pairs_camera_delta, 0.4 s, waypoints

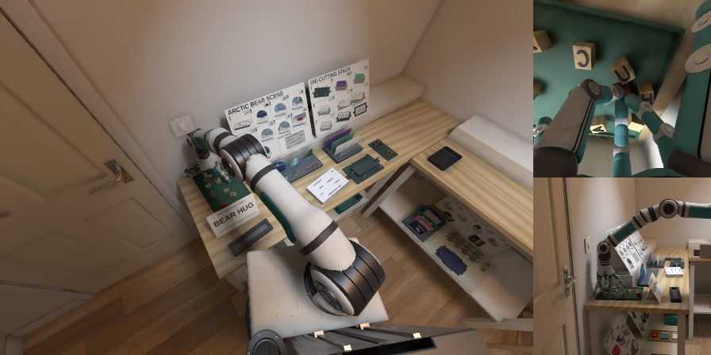R -289 -19 1044, 0 56 83, 14 -82 56, 5, tips 0 -11 144, 106 -34 135, 7 8 145, -7 8 145, -106 -34 135. Base. Camera 1702, 0 -56 -83

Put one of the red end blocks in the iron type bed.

position x=+5 y=-4 z=+3 rotation rx=+0.0 ry=-10.1 rz=-16.3 grip=+3 thumb thumb_x=+0 thumb_y=+0 thumb_z=+0 index index_x=+5 index_y=-2 index_z=-4 middle middle_x=-1 middle_y=+0 middle_z=+0 ring ring_x=+0 ring_y=+2 ring_z=+1 little little_x=-5 little_y=-2 little_z=-4 | base forward=+0 left=+0 turn_left=+0.0
